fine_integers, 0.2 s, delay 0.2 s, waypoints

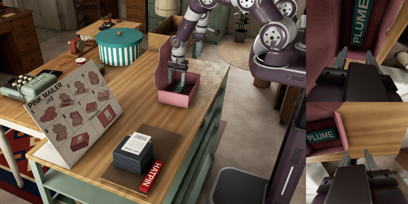R 443 -184 1041, 1 0 -100, 7 -100 0, 44. L 479 71 972, 2 0 -100, -100 -5 -2, 58. Base. Camera 57 1255 1689, 35 -75 -56, -91 -42 0
44331,-18400,104125,31384,1137,195,4416,47897,7072,97164,-22685,21611,-210,5753,0,0,0

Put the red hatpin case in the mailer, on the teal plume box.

44368,-18288,104136,31358,1137,214,4416,45396,19434,98133,-22900,21490,-16,5753,81,-7,8
